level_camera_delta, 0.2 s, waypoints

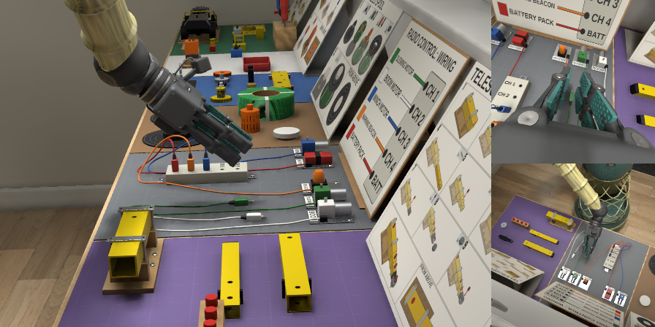R -33 391 1288, 74 66 6, 2 8 -100, 19. Camera 493, -1 31 95, 100 4 0

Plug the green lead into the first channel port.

R503515493493493493500
